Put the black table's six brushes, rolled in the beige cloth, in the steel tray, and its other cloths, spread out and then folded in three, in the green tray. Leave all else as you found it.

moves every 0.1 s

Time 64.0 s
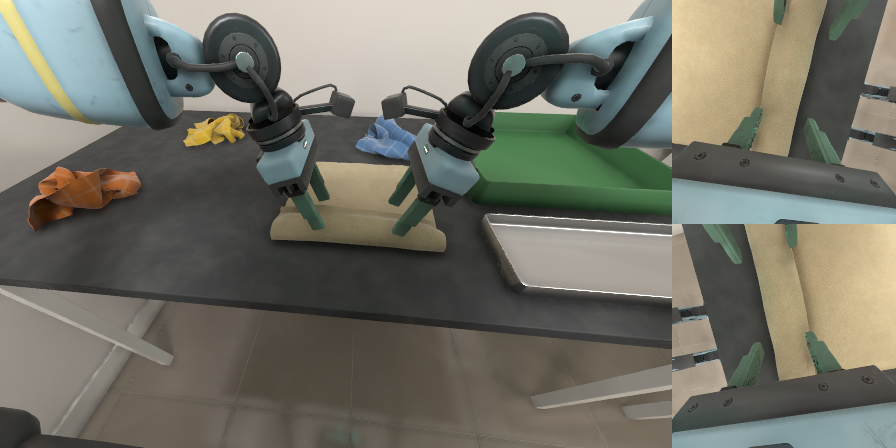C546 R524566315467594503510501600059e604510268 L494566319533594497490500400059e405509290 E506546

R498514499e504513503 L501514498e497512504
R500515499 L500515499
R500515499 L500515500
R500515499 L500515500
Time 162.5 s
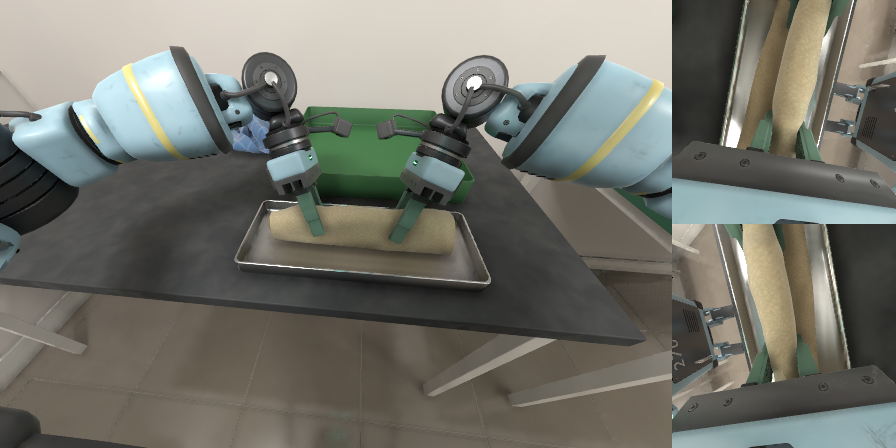C546 R523572311462584463510544589027e600534278 L493571315530584455490456411027e411533298 E506546

R500501506485500502500 L501501506485500501500
R500501506486500501500 L501502506486500502500
R500501505489500501500 L501502505489500501500
R500501503493500501500 L501502503493500501500
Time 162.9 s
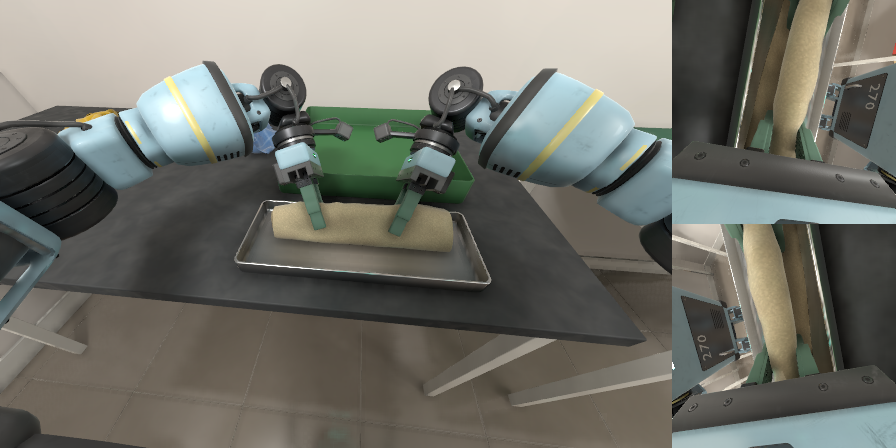C546 R523572314460575448509560579027e592538281 L493572317528575440491440421027e419537300 E506546

L500501501497500501500
L500501500499500500500
hold
hold
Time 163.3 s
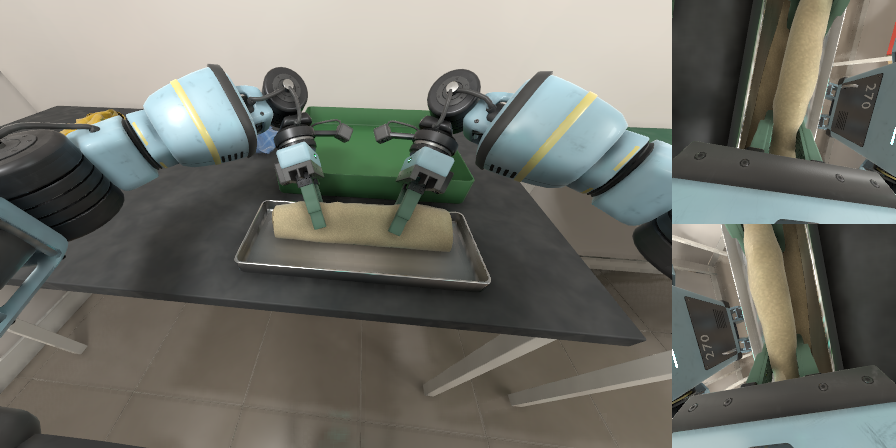C546 R523573314460574447509561579027e592538282 L494572317528574439491438422027e421537301 E506546

hold
R500500501500500500510 L500500501500500500510
R501500503500500500512 L500500502500500500512
R501499504 L500499503501500500500
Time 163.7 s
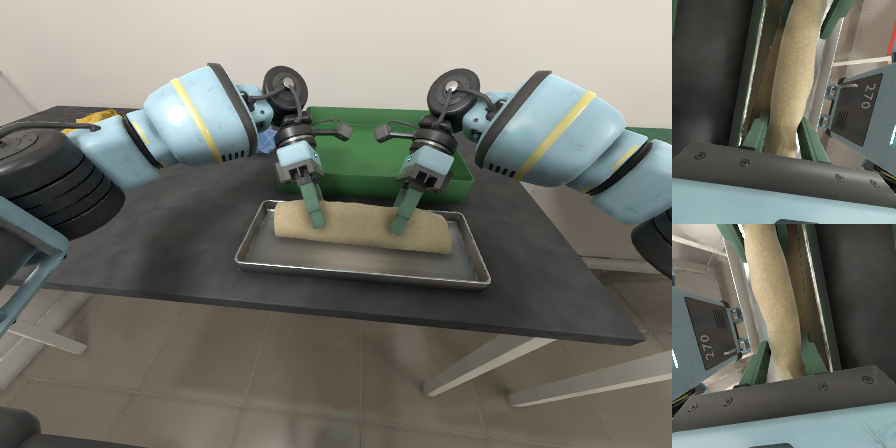C546 R524573315460574447509561579039e591538282 L494572318528574439491438422038e421537301 E506546

R502498504501499500506 L499499505501500500507
R502498505 L499498506501500500500
R502498506501500500503 L499499506501500500503
R503496505502500500500 L499497505502500500500
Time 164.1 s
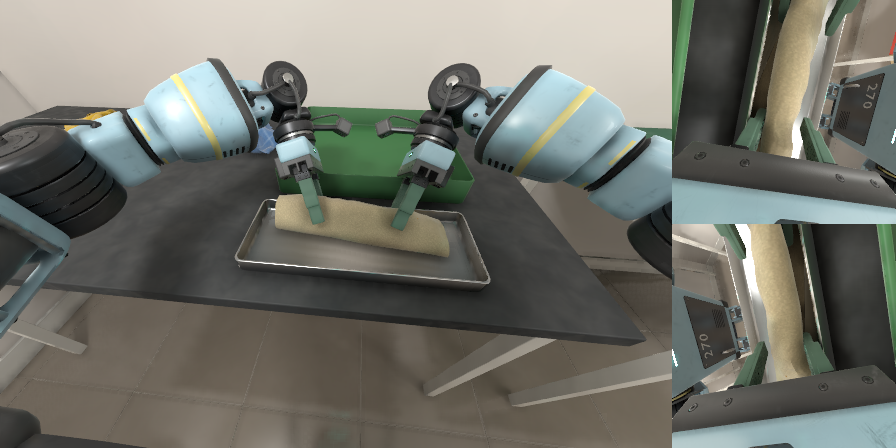C546 R524571317460575448509560580048e590537283 L493571320528575440491440421048e422537301 E506546

R503494505503500500504 L498494505503499500504
R504492505504500500500 L497491506505500499500
R504491505506500499504 L497490506506500499504
R504490504507500499500 L497490505506500500500
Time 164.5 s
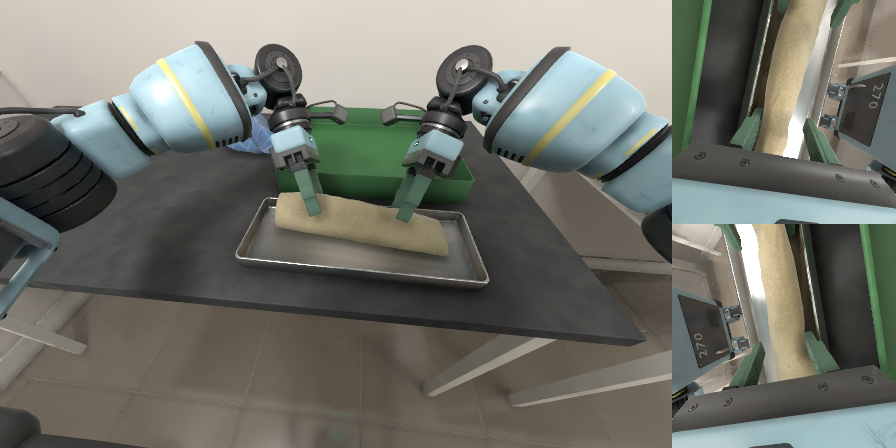C546 R526568319461579453509554584056e591535282 L492567323529579446491446416056e421534300 E506546

R504489503507500499500 L496489504507500500500
R504489502507500499500e507487496 L497489503507500500500
R503489501508500498500 L497488502508500500500
R503488501509499497500 L497487501509501501500
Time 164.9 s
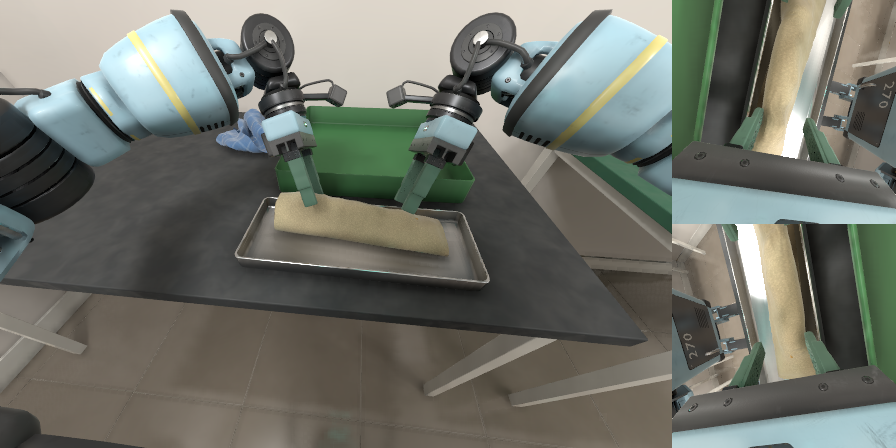C546 R528563320463585463510543590056e594529280 L491562324528585455491456411056e418530299 E506546

R503487500509499497503 L497487501511501501503
R503487500510499497500 L497487501511501501500e491485495
R504487500511499496500 L496487501511501501500e490483494
R505487500511499496500 L496487501511501501500e491484494
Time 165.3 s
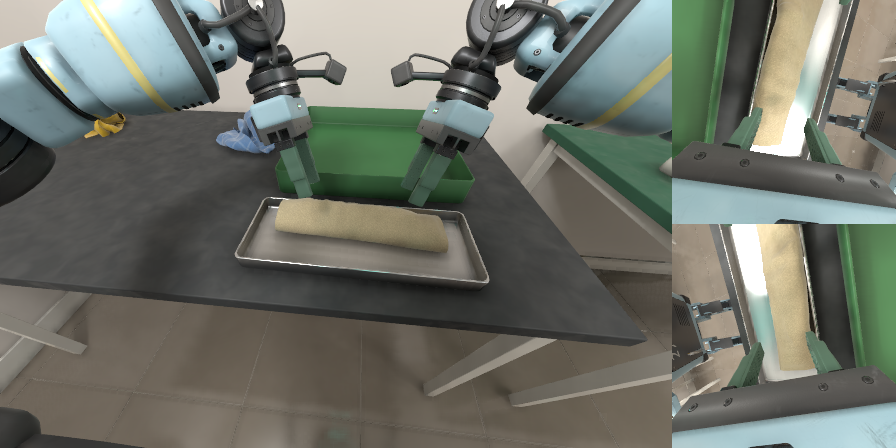C546 R529557320469592476510528595059e597524278 L489556324526592470490472405059e414523297 E506546

R505487500511500497500 L495487501511501502500e492489495
R508487499510500496500 L492486501511501503500e491488494
R512486497510499494500 L488486500511500504500
R514486496510499493500 L485486499512500504500
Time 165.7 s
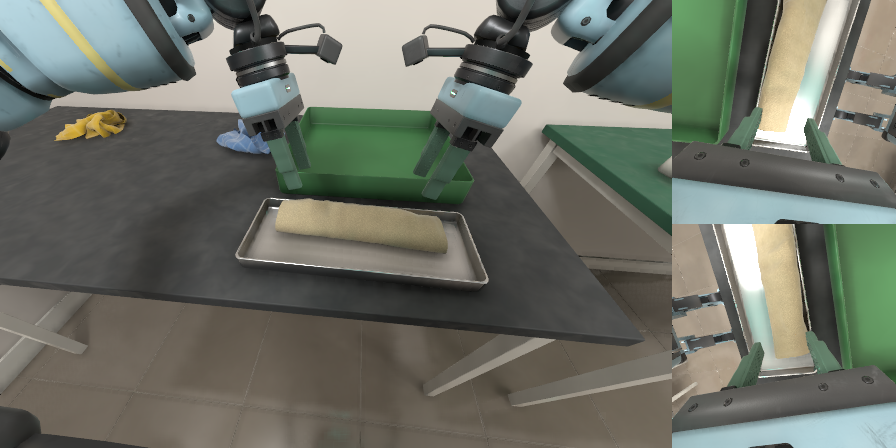C546 R534551319476597491511511599059e601519274 L485551325522597486490488401059e410518295 E506546

R516487496510500493500 L483487499511501504500
R514490497508500495500 L486489499509501504500
R510493498505499497500 L490493500506500503500
R505497499503500498500 L495497500
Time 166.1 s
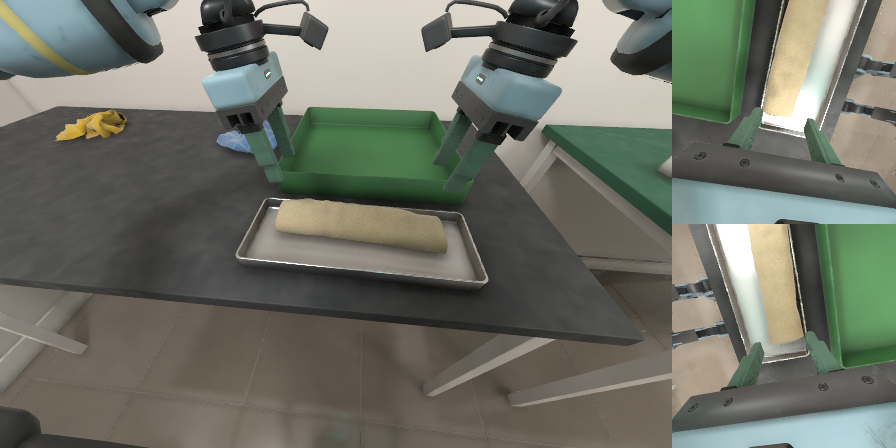C546 R539547318482598502511500599059e605515270 L479547325517598498489500401059e404514292 E506546

R501499500501500499500
R500500500
hold
hold
B500501500
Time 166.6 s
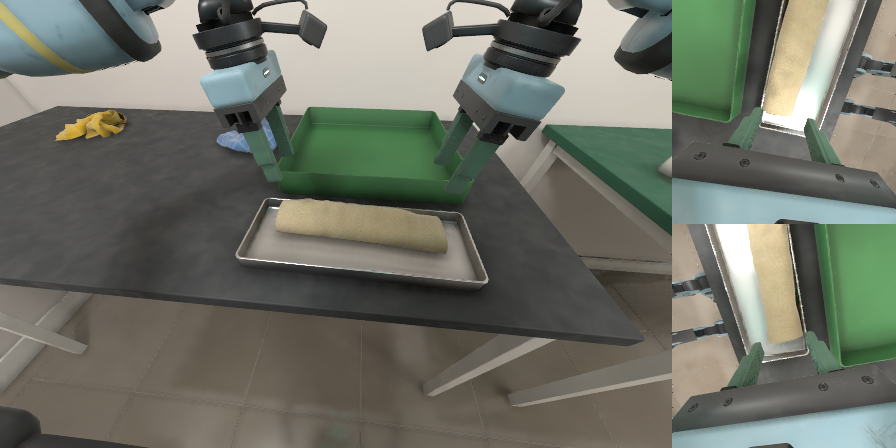C546 R539547318483599502511500599059e605515270 L479547325517598498489500401059e404514291 E506546

B501504500
B501508500
B501511500
B502514500
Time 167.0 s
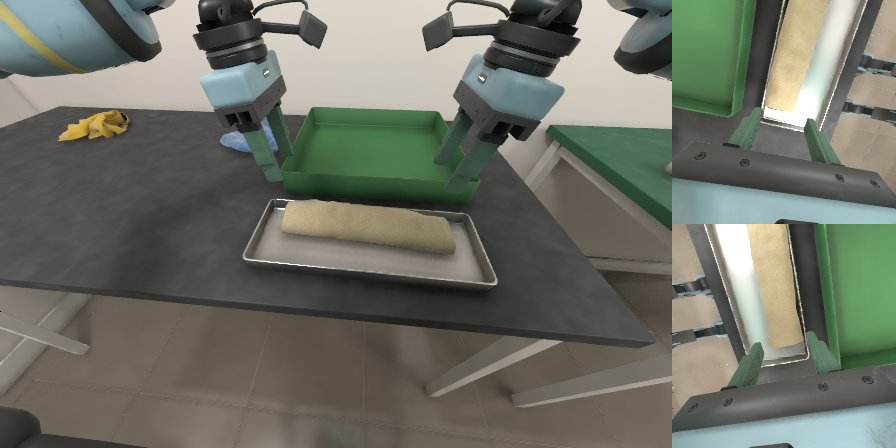C546 R539547318483599502511500599059e606515270 L479547325517598498489500401059e405514291 E506546

B502517500
B502520500
B503522500
B503525500
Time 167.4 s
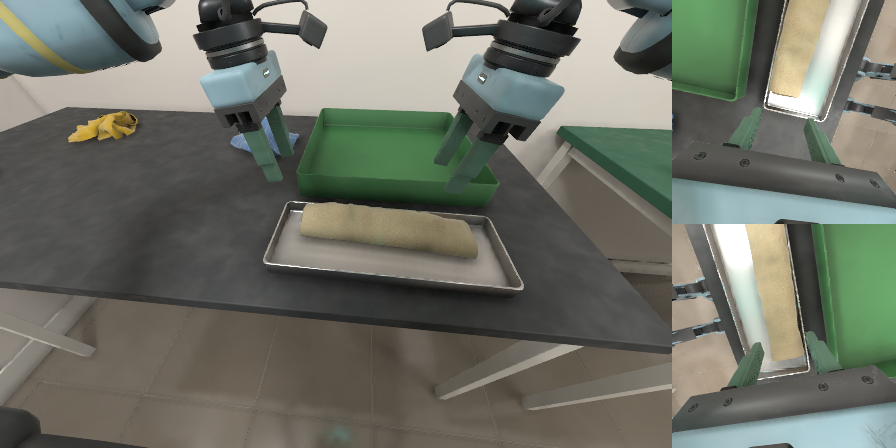C546 R539547318483598502511500599059e607515270 L479547325517598498489500401059e406514291 E506546

B503527500
B504529500
B504531500
B504533500
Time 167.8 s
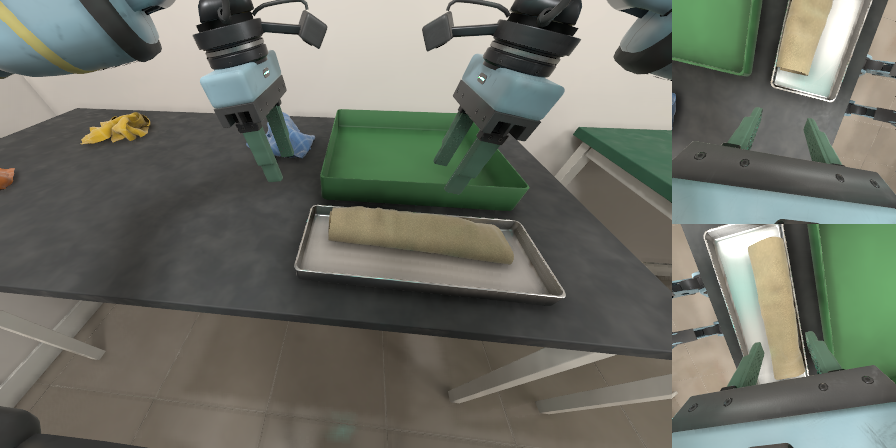C546 R539547318483598502511500599059e607515269 L479547324517598498489500401059e406514291 E506546

B505535500
B505536500
B505537500
B504538500
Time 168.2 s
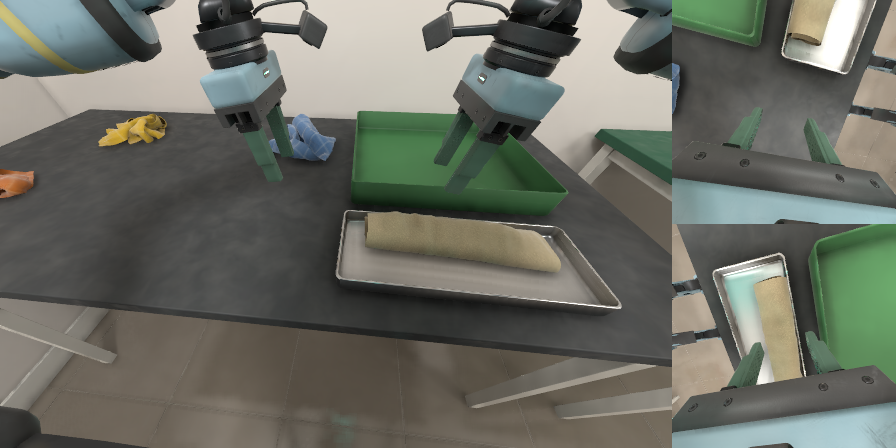C546 R539547318483599502511500599059e607515269 L479547324517598498489500401059e406514291 E506546

B504539500
B505539500
B505539500
B505538500
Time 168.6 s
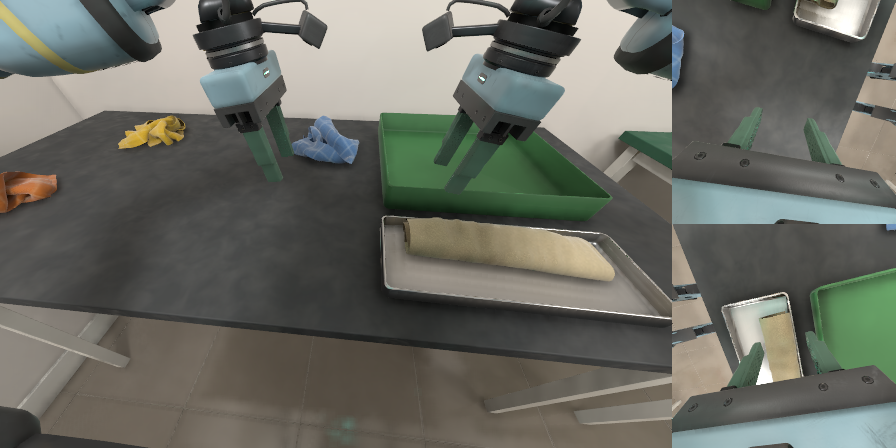C546 R539547318483599502511500599059e607515269 L479547324517598498489500401059e406514291 E506546

B505538500
B505537500
B505536499
B504535500
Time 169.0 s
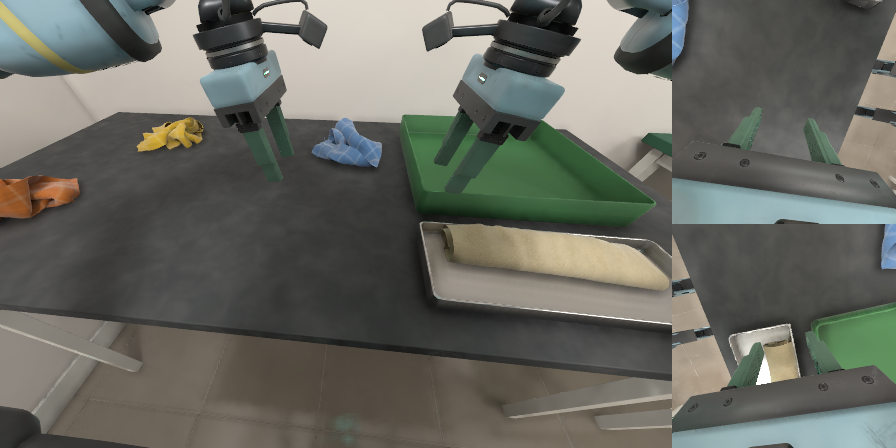C546 R539547318483599502511500599059e607515269 L479547324517598498489500401059e406514291 E506546

B504534500
B504533500
B504531500
B504528500
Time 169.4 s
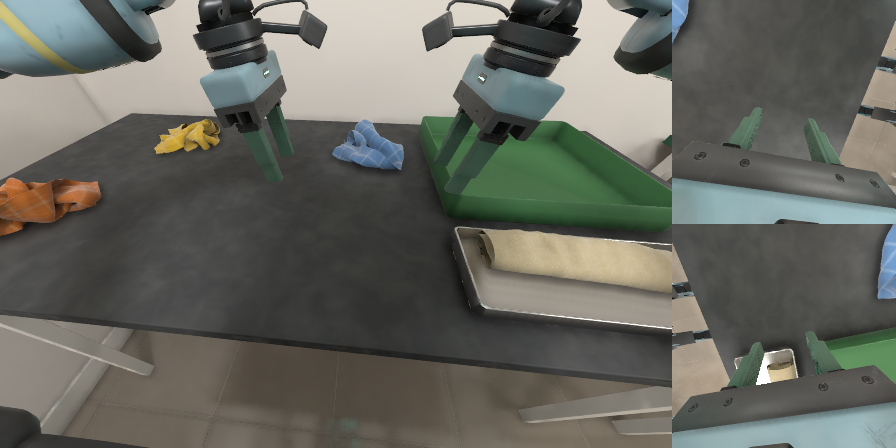C546 R539547318483599502511500599059e607515269 L479547324517598498489500401059e406514291 E506546

B503525500
B503523500
B502521500
B502518500
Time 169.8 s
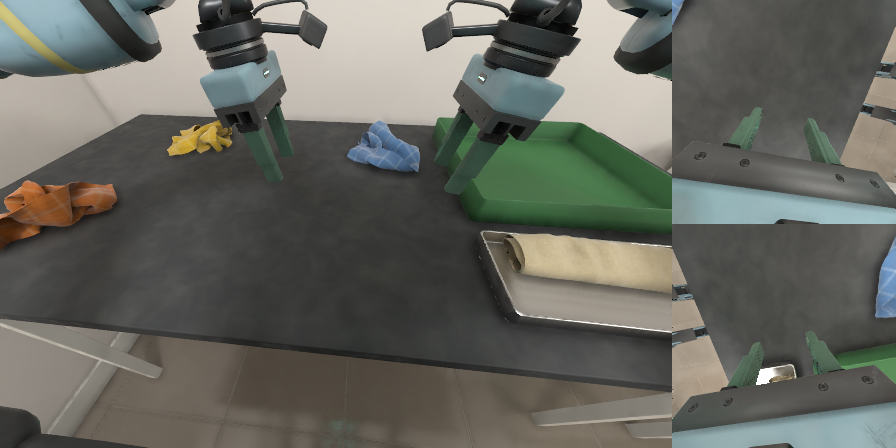C546 R539547318483599502511500599059e606515269 L479547324517598498489500401059e406514291 E506546

B502515500
B502512500
B501509500
B501506500
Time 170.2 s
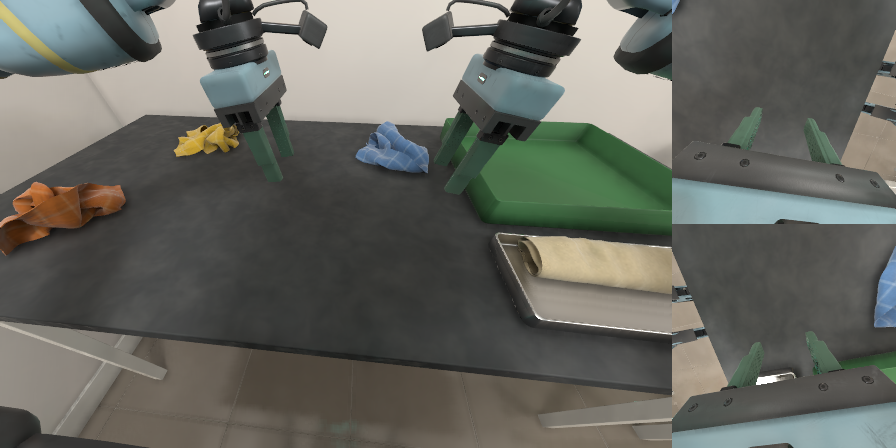C546 R539547318483599502511500599059e606515270 L479547324517598498489500401059e405514291 E506546

hold
hold
hold
hold
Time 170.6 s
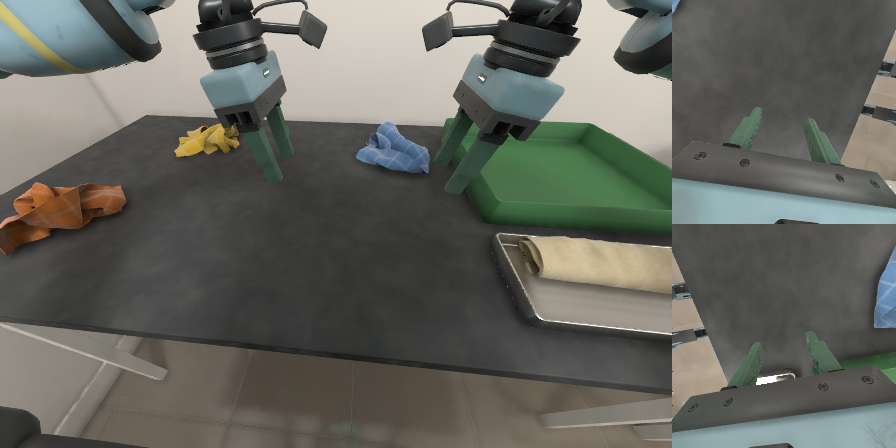C546 R539547318483599502511500599059e605515270 L479547325517598498489500401059e404514291 E506546

hold
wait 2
E498498
E488490
E477482
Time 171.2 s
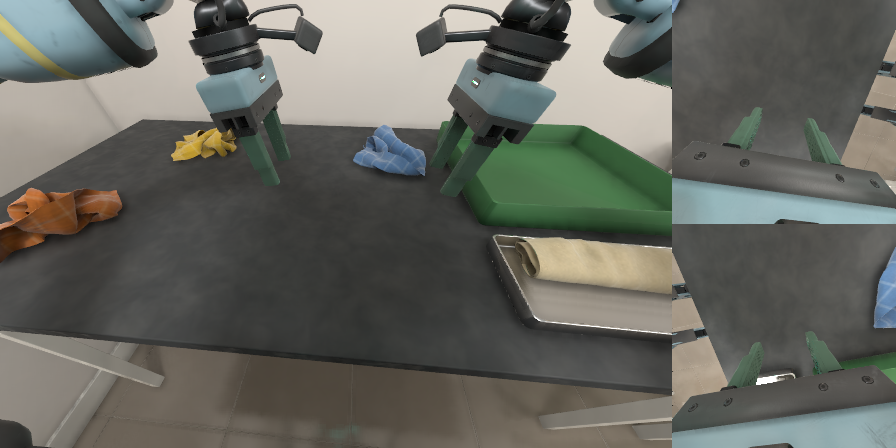C545 R537548319483599502508500600059e604515272 L477547324517598498492500400059e403514289 E504545

E475481
hold
hold
hold
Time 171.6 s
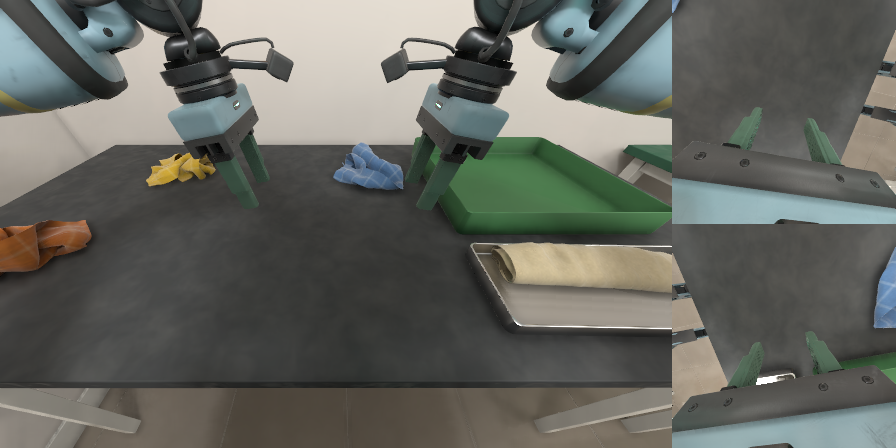C542 R530549321483599500501500600059e601516279 L470548321517598500499500400059e399515281 E500541

hold
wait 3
R500500502500501500500
R500500504501502501497
R500501507501504501500
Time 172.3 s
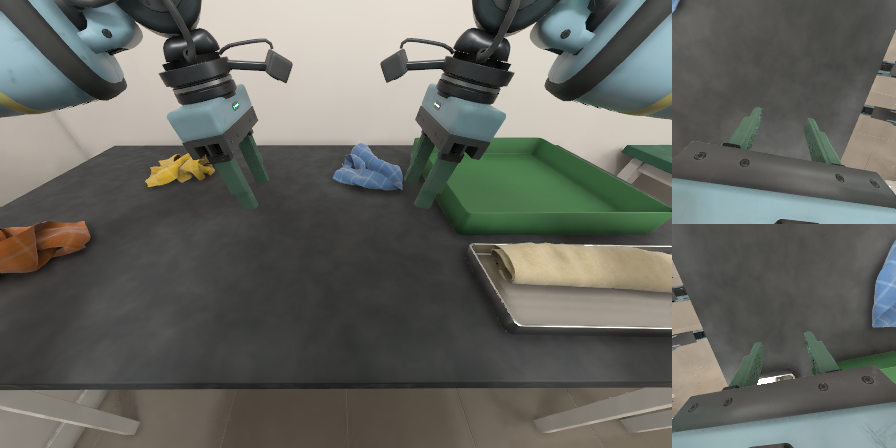C542 R530549322482598501503499600056e601516279 L470548321517598500500500400059e399515281 E500541

R500502509501506502500
R500502512502509503500
R501502515502511503500
R500502519503512503500
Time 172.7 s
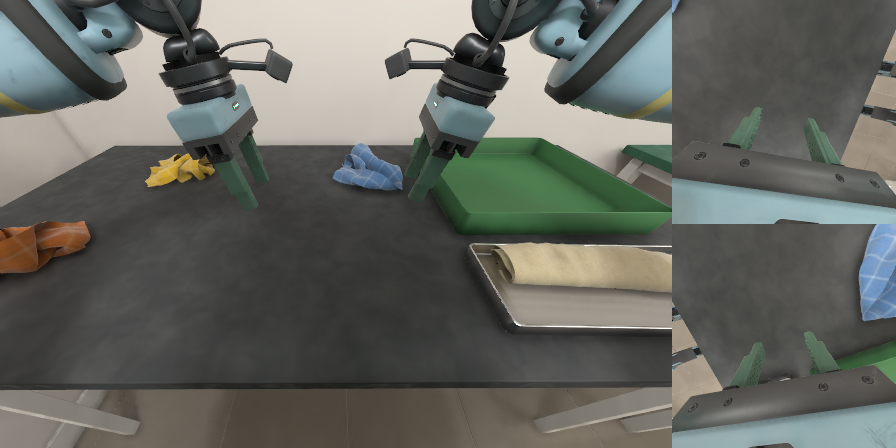C542 R530550328479597507517497598056e601517280 L470548321517598500500500400059e399515281 E500541

R500503521503513504496
R500503522503514504500
R501503523503515504500
R501502525504516505500
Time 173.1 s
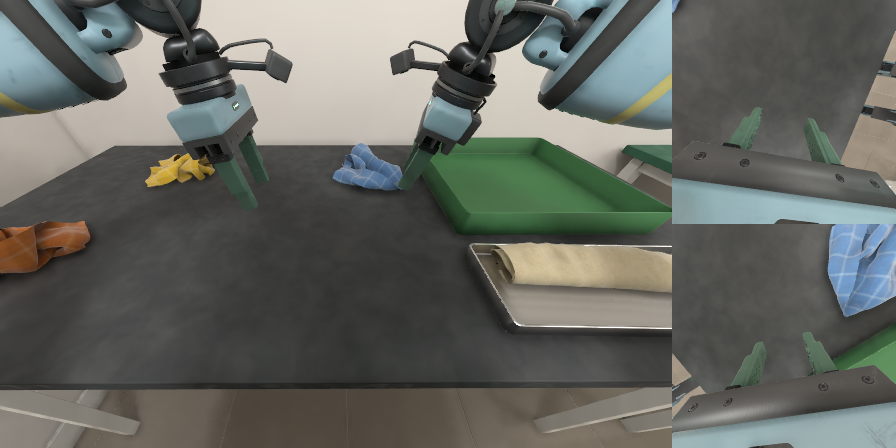C542 R530551338475596516538494592052e600518281 L470548321517598500500500400059e399515281 E500541

R501502527505517505500
R501503527504517505500
R501503527504518505496
R502503528504518505500
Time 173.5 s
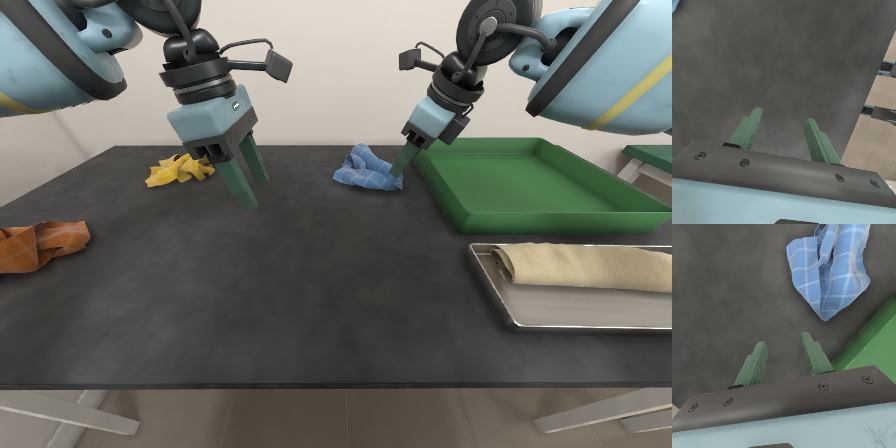C542 R531552350474592529562493578048e599520282 L470548321517598500500500400059e399515281 E500541

R502503528505518505500e495498502
R502503527505517505500
R502502526504517505497
R502503525504517505500
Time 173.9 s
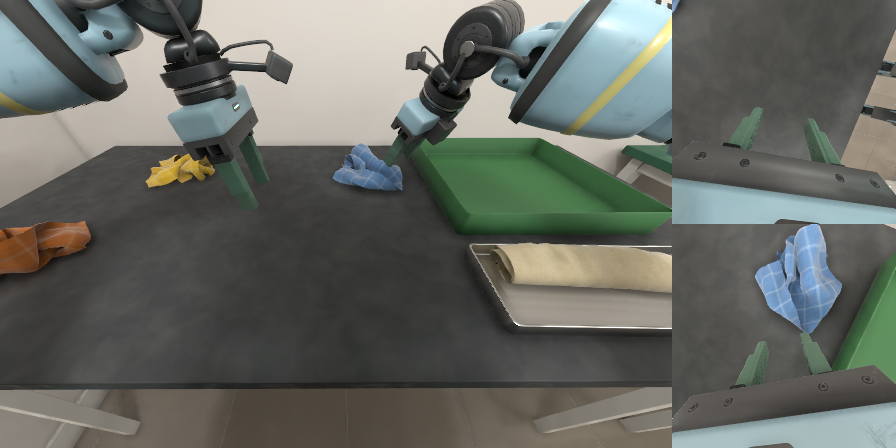C542 R532554362477588541581494558045e596520283 L470548321517598500500500400059e399516281 E500541

R502503524504516505500
R502502523504514504500
R502502521503513504500
R502502518503512504500
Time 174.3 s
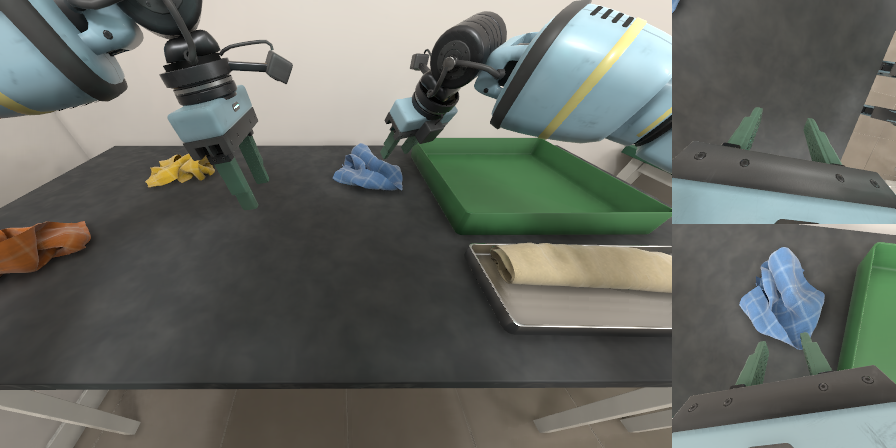C542 R533555372481585550592497540045e592521285 L470548321517598500500500400059e399516281 E500541

R502502517503511503496
R501502514502509502500
R501501511502507502500
R501500507501505502500
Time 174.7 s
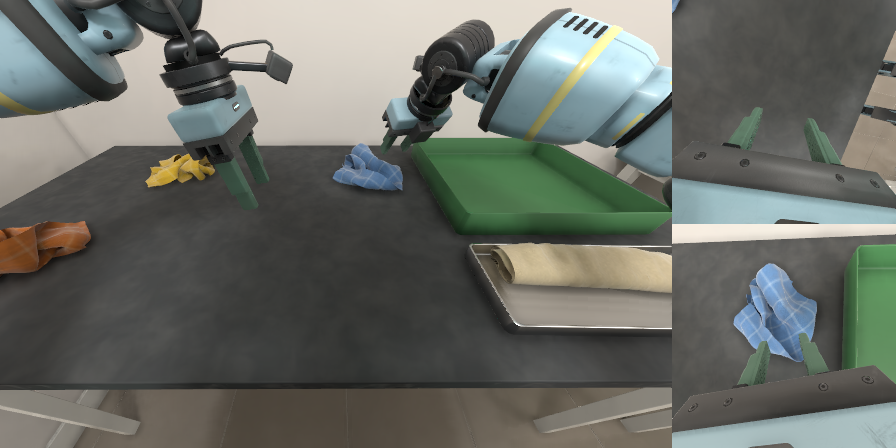C542 R533556377484582555596500528041e589522287 L470548321517598500500500400059e399516281 E500541

R501500504501503501500
R500500502501502500500
hold
hold
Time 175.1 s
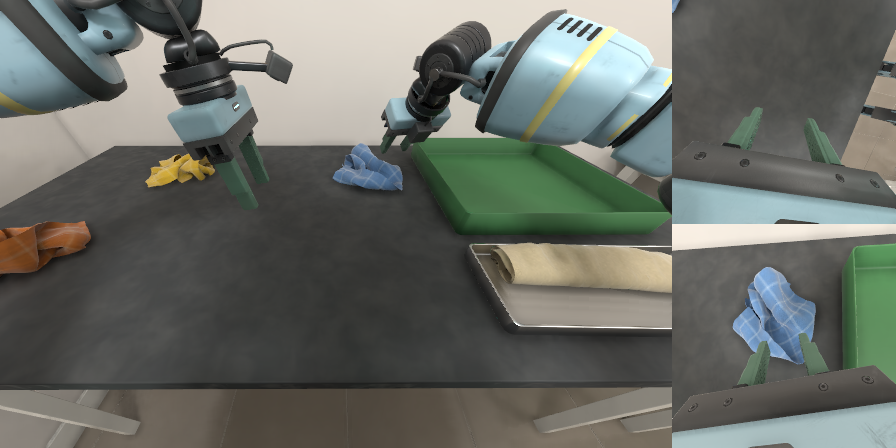C542 R533556378485582556597500525041e588522287 L470548321517598500500500400059e399516281 E500541

hold
B504501500
B516506500
B530512500
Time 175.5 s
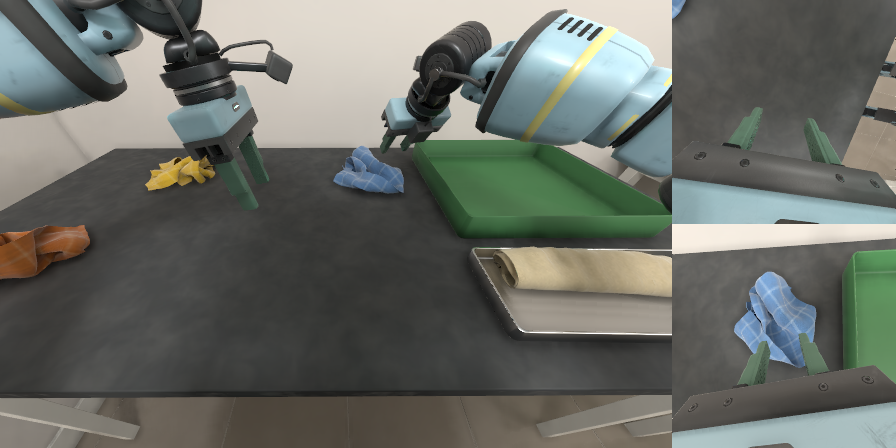C541 R533555378485581556597500525041e588522286 L470548321517599500500500400059e399516280 E500541

B541516500
B544517500
B538515500
B524509499
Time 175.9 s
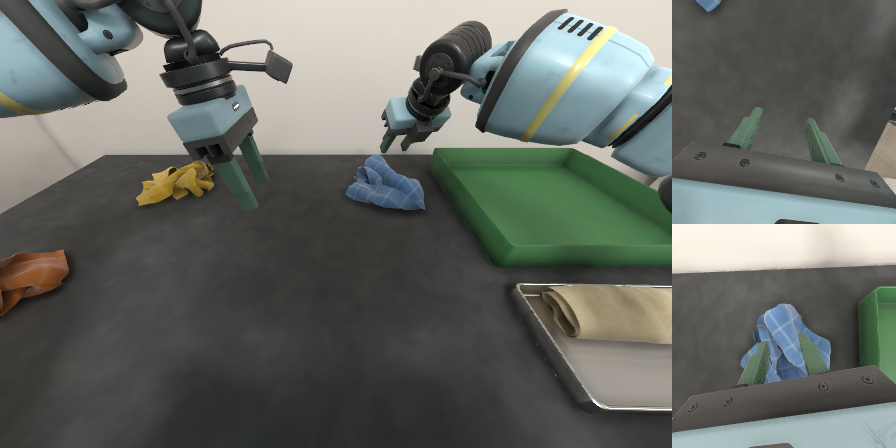C542 R533556378486582555597500525041e589522285 L470549321517598499500499400059e399515278 E500541

hold
hold
hold
hold
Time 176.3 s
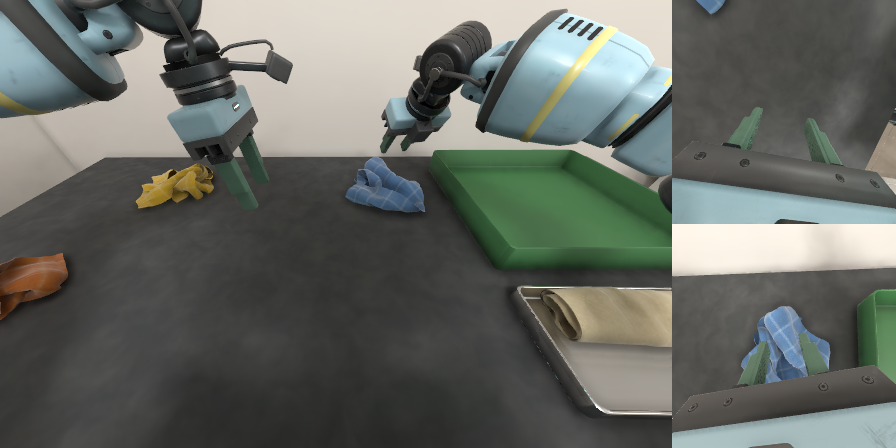C542 R533555378485582556597500525041e588522287 L470548321517598500500500400059e399516281 E500541

hold
hold
hold
R492506497500503500500
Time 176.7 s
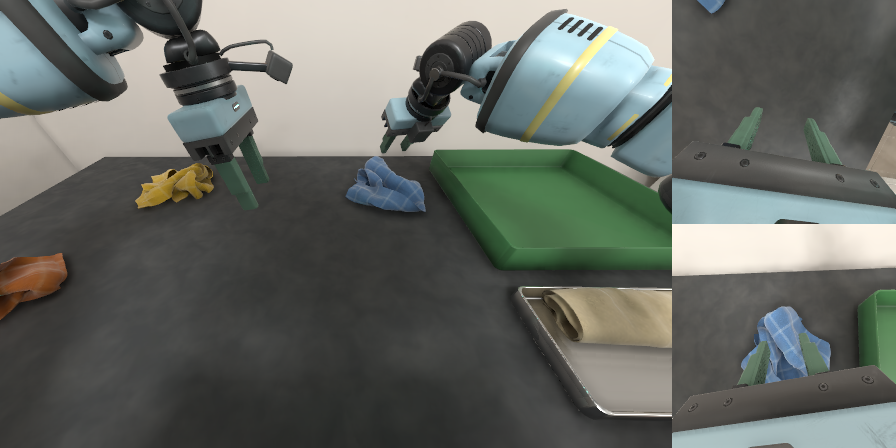C542 R533556378486582556597500525041e588522287 L470548321517598500500500400059e399516281 E500541

R482514494499507500503
R473521491499511500500
R468524490499513499500
R471522491499511499500
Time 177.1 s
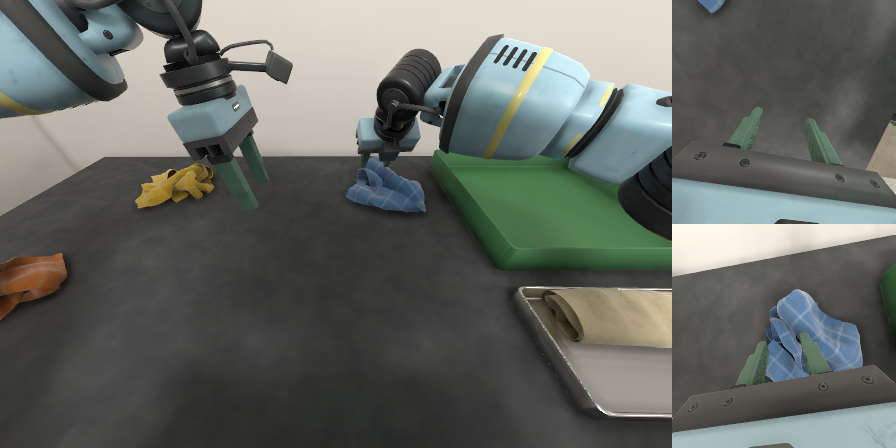C542 R521565374495583556600500509044e581523289 L470548321517598500500500400059e399516281 E500541

R479516493499508500500
R490508496
R497503498500501500500
hold
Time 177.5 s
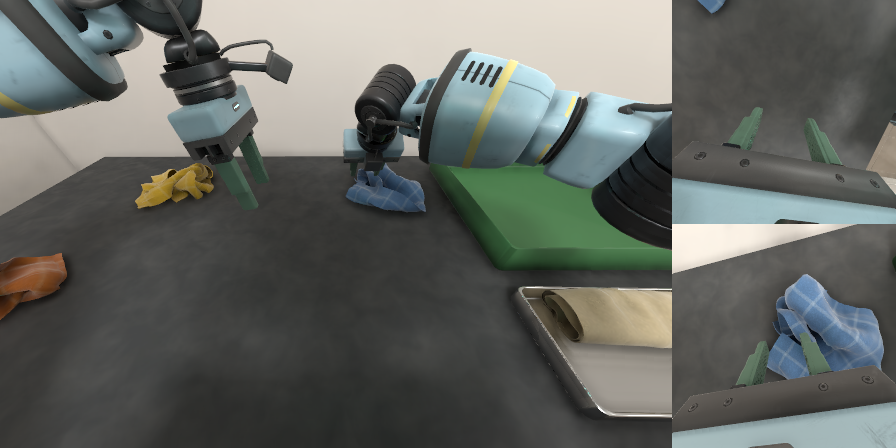C542 R517568372498583556600500503044e576524291 L470548321517598500500500400059e399516281 E500541

R500500500
R500500501500500500497
R499501501500501500500
R497503501499501500494
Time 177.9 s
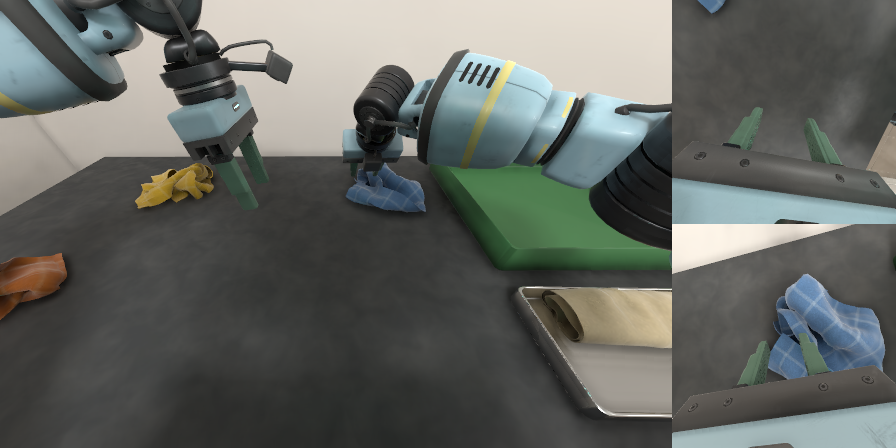C542 R516568373499583556600500503036e575524291 L470548321517598500500500400059e399516281 E500541

R496505502499502500500
R496507503499502500495
R496508503
R497508504500501500500
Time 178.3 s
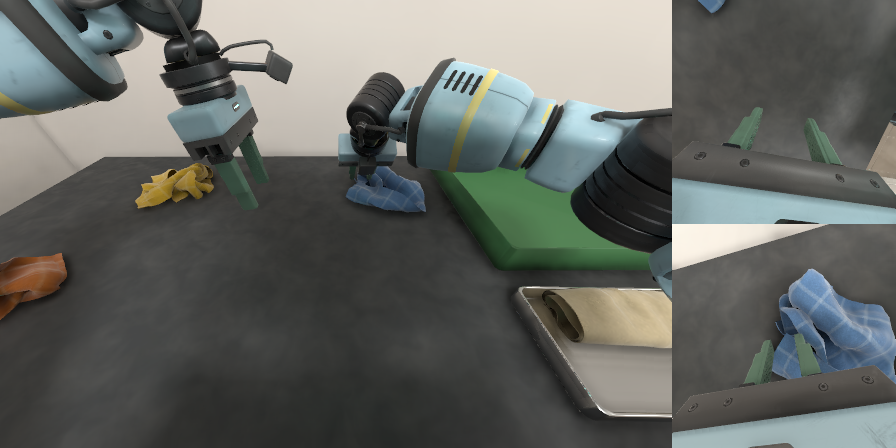C542 R515572374500584555600500501030e572526291 L470548321517598500500500400059e399516281 E500541

R499509504
R500511503
R500511504
R500511504
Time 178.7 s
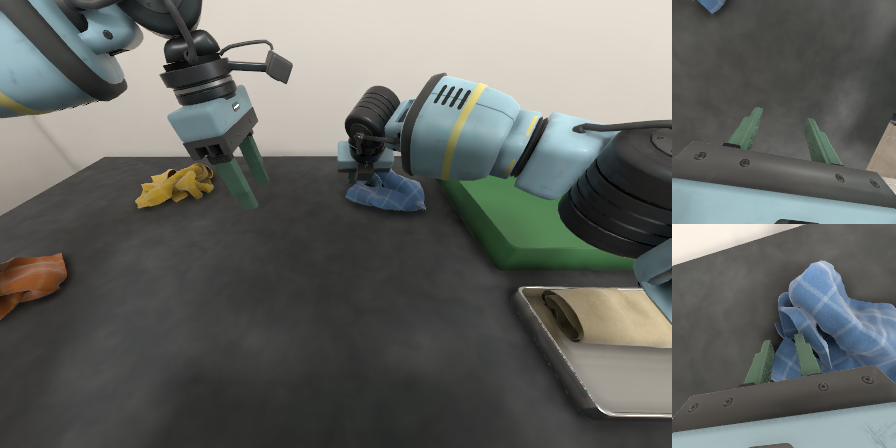C542 R515576376500584555600500500030e571528292 L470548321517598500500500400059e399516281 E500541

R500509503
R501506502
R501503501
hold
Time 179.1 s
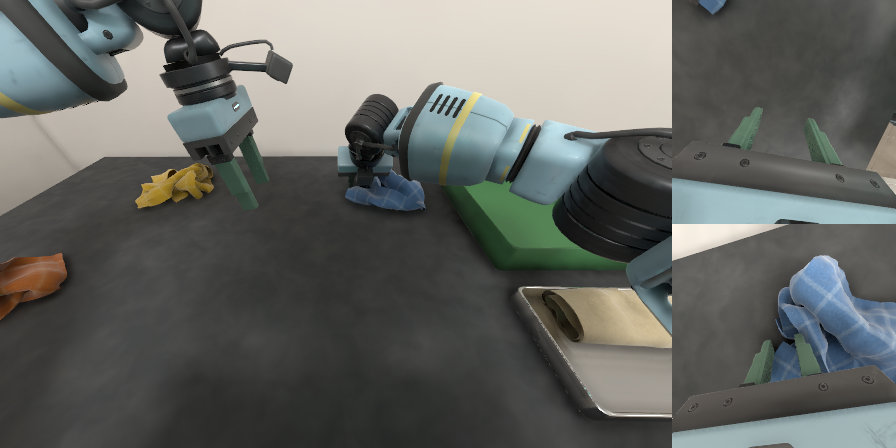C542 R515579376500584555600500500030e570530292 L470548321517598500500500400059e399516281 E500541

hold
hold
R500500500500500500490
hold
hold
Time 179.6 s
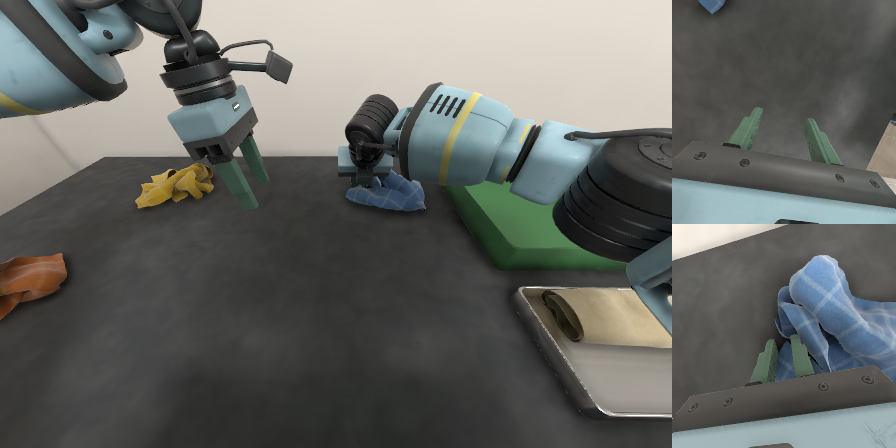C542 R515579376500584555600500500020e570530292 L470548321517598500500500400059e399516281 E500541

hold
R500500500500500500491
hold
hold
hold
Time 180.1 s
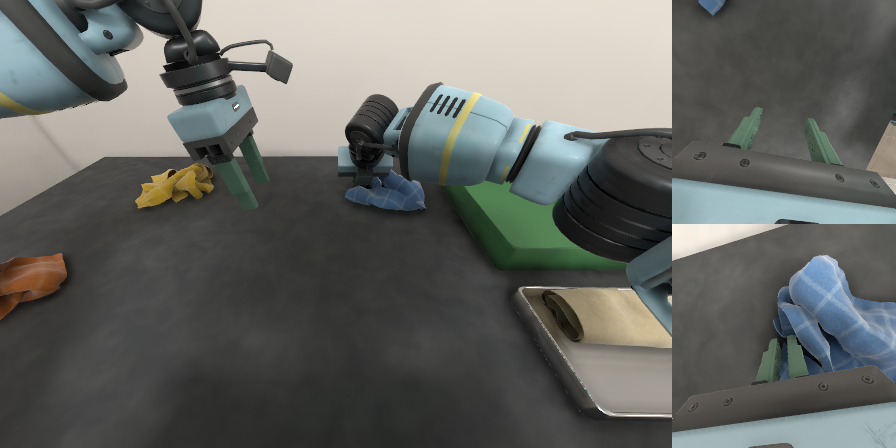C542 R515579376500584555600500500011e570530292 L470548321517598500500500400059e399516281 E500541

R500500500500500500494
R500500500500500500494
hold
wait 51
R500495499 L499500499
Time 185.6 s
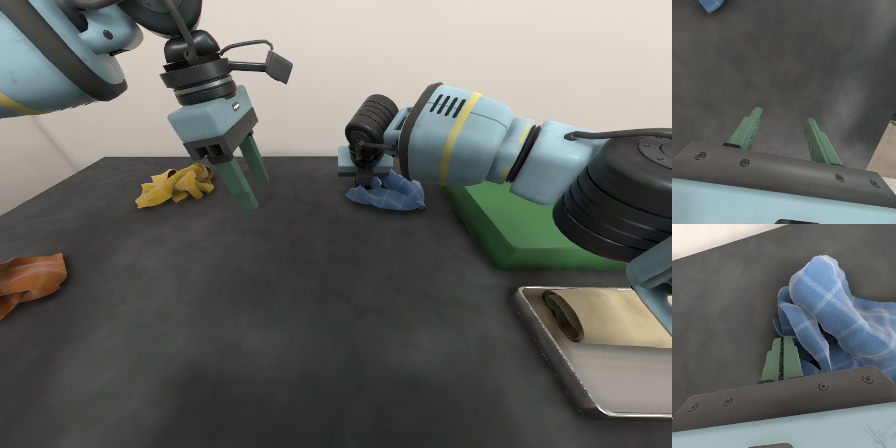C542 R515578376500584555600500500002e570530292 L470548321517598500500500400059e399516281 E500541

R500489498 L497499498
R499481497501500500500 L496497497
R499475496 L495497497
R499471496502500500500 L494497496
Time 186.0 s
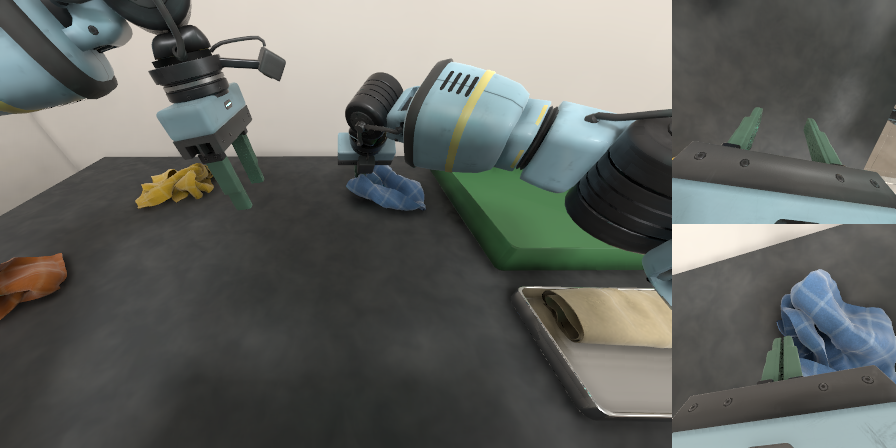C542 R515569375500583556600500500002e571526292 L468548320517598500500500400059e397515280 E500541

R499470496502500500500 L493497496
R500471494503499500500 L493496497501500499500
R501471494504498501500 L494495497501500497500
R502469494505497501500e512483493 L494494497502500495500
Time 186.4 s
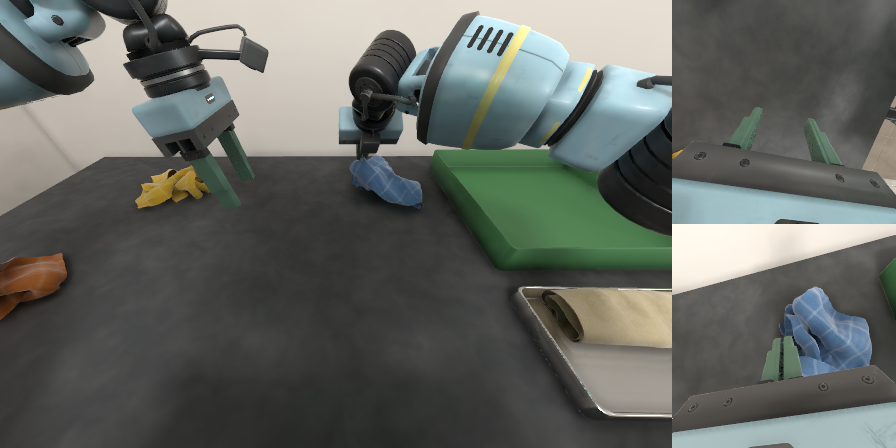C542 R515556373498580560600501502002e574520290 L465545318520598501500501400059e394516278 E500541

R502468493505495501500 L494494498504500492500
R502466491507494501500 L493493498505499490500
R502465491508494501500 L494492498506499489500
R503464491508494501500 L495491498506500488500
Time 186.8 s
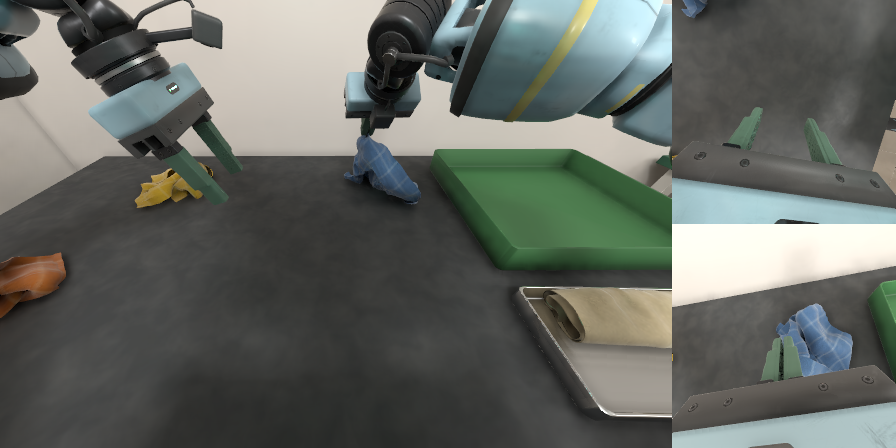C542 R516541369492573568599501511002e581513286 L462542317535593509501509400059e385519273 E500541

R503464491509493501500 L495491498506500487500
R502464490510493501500 L496491499507499486500
R501465490509493501500 L497490499507499486500
R500466490508493501500 L498491500506500487500e483508484
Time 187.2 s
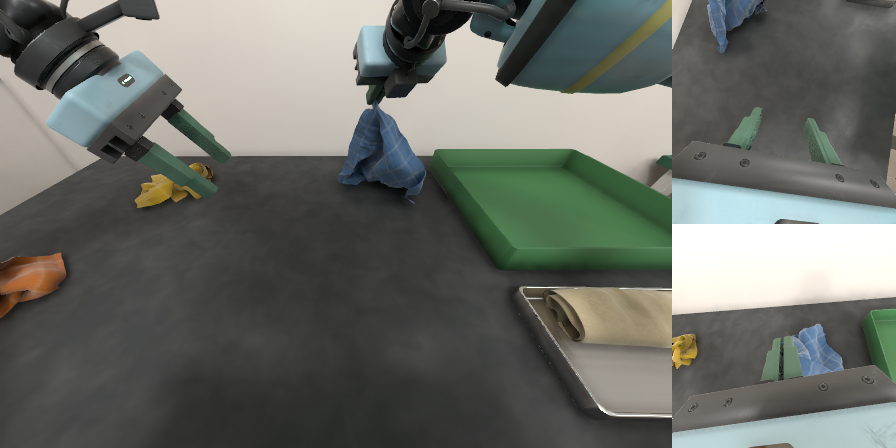C542 R517525364483562576598500521002e588508282 L461538317553583518505518402059e376524266 E500541

R500467491508494502500e512498495 L500491501506499487500
R500467491507493502500e511501496 L502491501504497487500
R499469490506492503500e510500496 L502491501501496487500
R497466489506491504500e509502497 L503490502501495487500
